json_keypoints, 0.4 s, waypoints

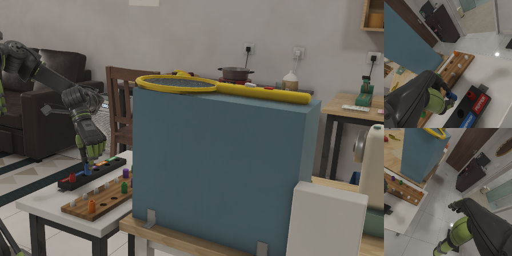R 482 -124 288, 0 0 -100, 100 0 0, 96, tips 15 -12 123, 21 106 124, 4 106 125, -13 107 122, -28 104 102. L 525 150 68, 4 -2 -100, -97 24 -5, 5, tips 15 -33 124, 16 -62 125, 7 -44 64, -10 -42 57, -22 -41 52. Base. Camera 1472 -646 538, -55 79 -27, 81 58 4
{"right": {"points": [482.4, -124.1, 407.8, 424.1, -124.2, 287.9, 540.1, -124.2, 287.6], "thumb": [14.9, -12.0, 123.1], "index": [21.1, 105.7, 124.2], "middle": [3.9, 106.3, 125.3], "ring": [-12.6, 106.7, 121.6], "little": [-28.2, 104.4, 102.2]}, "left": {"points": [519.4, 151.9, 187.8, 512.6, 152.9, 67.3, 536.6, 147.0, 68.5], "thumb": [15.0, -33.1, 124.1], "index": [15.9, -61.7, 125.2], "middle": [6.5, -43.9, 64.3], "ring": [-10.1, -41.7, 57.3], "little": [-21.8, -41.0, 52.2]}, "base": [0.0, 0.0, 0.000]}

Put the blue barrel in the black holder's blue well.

{"right": {"points": [482.8, -124.1, 407.6, 424.5, -124.3, 287.8, 540.5, -124.3, 287.5]}, "left": {"points": [488.9, 167.6, 175.8, 483.2, 168.9, 55.6, 502.6, 164.2, 56.3], "thumb": [16.1, -39.4, 122.9], "index": [16.6, -55.8, 123.7], "ring": [-10.2, -41.9, 57.3], "little": [-21.6, -41.5, 52.5]}, "base": [-0.2, 0.0, 0.000]}
